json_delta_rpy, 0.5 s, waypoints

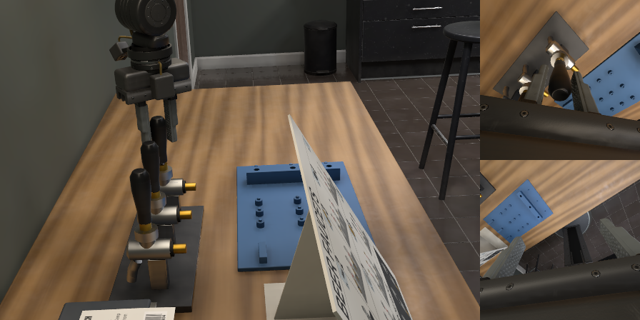R 457 20 511, 0 0 -100, 0 -100 0, 110. L 568 423 168, 0 0 -100, -61 -79 0, 34. Camera 67 1291 552, 35 -85 -40, -93 -36 -5

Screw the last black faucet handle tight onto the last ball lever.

{"right": {"position": {"x": -0.1, "y": -0.2, "z": -0.3}}, "left": {"position": {"x": -0.7, "y": 0.0, "z": 0.4}, "rotation": {"roll": 0.0, "pitch": 0.0, "yaw": 18.5}, "grip": 0.00}}
